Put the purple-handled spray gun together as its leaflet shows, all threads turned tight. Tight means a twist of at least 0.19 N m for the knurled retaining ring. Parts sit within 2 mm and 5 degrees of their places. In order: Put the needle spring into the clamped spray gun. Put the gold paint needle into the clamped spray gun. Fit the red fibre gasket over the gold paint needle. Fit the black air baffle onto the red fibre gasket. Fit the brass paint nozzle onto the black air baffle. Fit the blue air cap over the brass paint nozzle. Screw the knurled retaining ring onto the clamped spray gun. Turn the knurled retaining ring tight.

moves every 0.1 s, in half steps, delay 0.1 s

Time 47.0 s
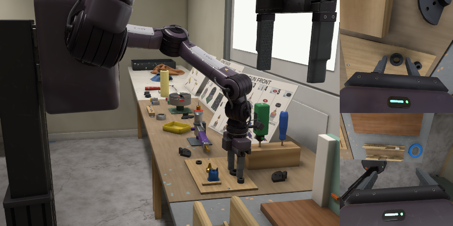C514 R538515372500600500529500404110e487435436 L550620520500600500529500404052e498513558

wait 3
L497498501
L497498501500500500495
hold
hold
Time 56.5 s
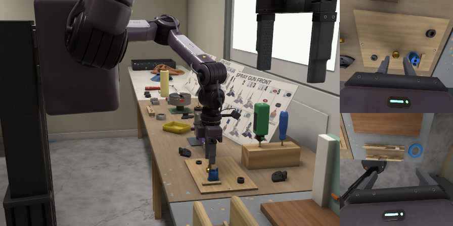C514 R538515372500600500529500404110e487436436 L530611524500600500515500401039e491504575

hold
hold
L497506501
L499516502
L497530501e501530496
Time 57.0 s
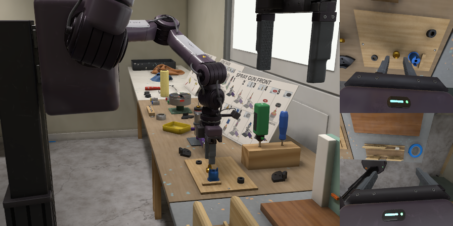C514 R537515372500600500529500404110e487436436 L530612524500600500515500401039e491505575

L497540503e497546501
L497534503
L497522501
L498508499
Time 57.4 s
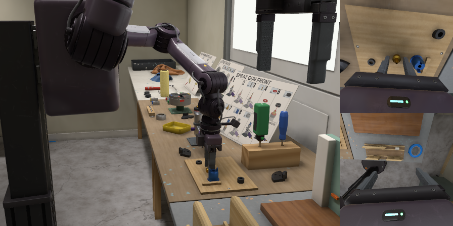C514 R538515373500600500529500404110e486436436 L530619524500600500515500401039e491512575

hold
hold
L497500503498500499480
hold
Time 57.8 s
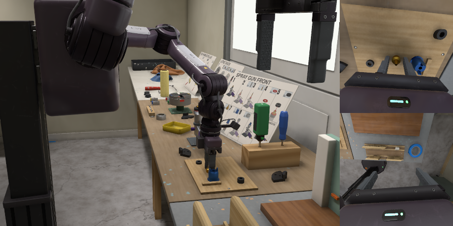C514 R537515372500600500529500404110e486436436 L530620524500600500515500401039e491512575

L497498501500500500500
hold
hold
hold
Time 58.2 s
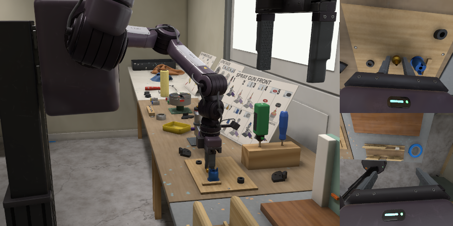C514 R538515372500600500529500404110e486436436 L530620524500600500515500401024e491512575

hold
hold
L497500503500500500494
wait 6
L497490503
L497478507
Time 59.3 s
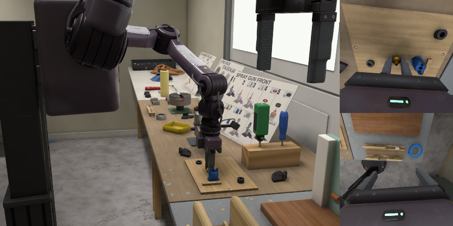C514 R538515372500600500529500404110e486436436 L529620524500600500515500401023e491512575

L497460525
L496446545500498500500
L495438569500496500500e466456549
L494434583500496500500e457454552
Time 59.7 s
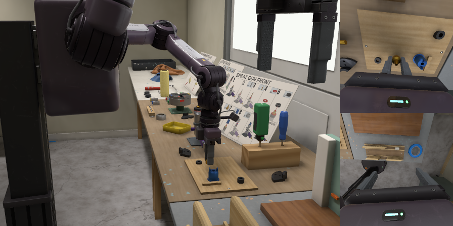C514 R538515372500600500529500404110e486436436 L529612530500600500515500401023e488508580

L493434591500496500500e450458552
L491438591499494502500e447464548
L492440593500494500500e448468540
L492442593500496500500
